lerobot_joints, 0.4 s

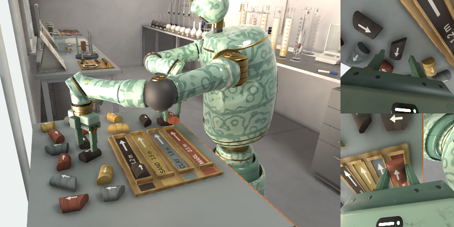R joints 93 -12 -86 104 -143 123 138, 312 124 82, 1 0 -100, -91 -42 -1, 41. L joints 100 47 -90 79 120 -104 118, 603 325 59, -1 1 -100, -80 60 2, 66. Torso joints 196. Base. Camera 319 1149 526, 0 -92 -39, -100 -1 2
{"right_j1.pos": 92.7, "right_j2.pos": -12.2, "right_j3.pos": -86.3, "right_j4.pos": 104.3, "right_j5.pos": -143.5, "right_j6.pos": 122.9, "right_j7.pos": 137.7, "right_grip.pos": 37, "left_j1.pos": 100.0, "left_j2.pos": 47.0, "left_j3.pos": -90.2, "left_j4.pos": 79.0, "left_j5.pos": 119.9, "left_j6.pos": -104.5, "left_j7.pos": 118.1, "left_grip.pos": 60, "t1.pos": 196.1, "forward.pos": 0.0, "left.pos": 0.0, "turn_left.pos": 0.0}

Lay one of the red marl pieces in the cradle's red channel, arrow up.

{"right_j1.pos": 92.7, "right_j2.pos": -12.5, "right_j3.pos": -86.3, "right_j4.pos": 104.2, "right_j5.pos": -143.5, "right_j6.pos": 123.1, "right_j7.pos": 138.4, "right_grip.pos": 30, "left_j1.pos": 99.9, "left_j2.pos": 46.9, "left_j3.pos": -90.2, "left_j4.pos": 78.9, "left_j5.pos": 119.4, "left_j6.pos": -103.9, "left_j7.pos": 118.7, "left_grip.pos": 60, "t1.pos": 195.5, "forward.pos": 0.0, "left.pos": 0.0, "turn_left.pos": 0.0}
